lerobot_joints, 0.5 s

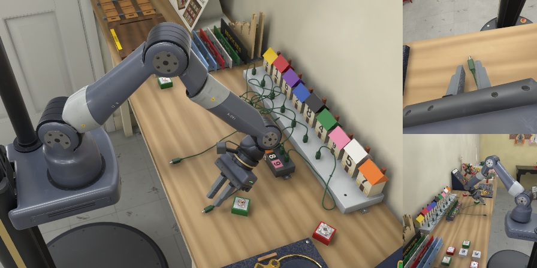R joints 22 55 76 -23 86 -25, 394 -227 891, -65 -15 -74, -21 98 -1, 22. Torso joints 511. Base. Camera 117 -913 1848, 24 68 -70, 94 -33 0
{"j1.pos": 22.0, "j2.pos": 55.1, "j3.pos": 75.7, "j4.pos": -22.7, "j5.pos": 86.0, "j6.pos": -24.6, "grip.pos": 20, "t1.pos": 511.0, "forward.pos": 0.0, "left.pos": 0.0, "turn_left.pos": 0.0}

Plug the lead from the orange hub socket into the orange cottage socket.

{"j1.pos": 21.8, "j2.pos": 59.4, "j3.pos": 75.4, "j4.pos": -24.6, "j5.pos": 85.8, "j6.pos": -23.3, "grip.pos": 20, "t1.pos": 511.1, "forward.pos": 0.0, "left.pos": 0.1, "turn_left.pos": 0.0}
